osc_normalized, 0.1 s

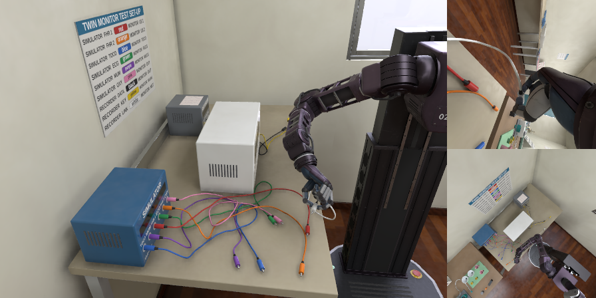R 306 -386 104, 70 -26 -66, 37 93 2, 3, tips 15 28 90, 15 49 92, 6 38 52, -8 35 48, -18 35 43. Base. Camera 972 -521 666, -86 -14 -49, -14 99 -4

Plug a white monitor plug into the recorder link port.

[-0.057, -0.008, 0.019, 0.001, 0.003, -0.011, 1.00, 0.000, 0.007, 0.000, 0.000, -0.012, 0.000, 0.000, 0.000, 0.000, -0.006, 0.009, -0.009, 0.000, 0.000, 0.000, 0.000, 0.000, 0.000]
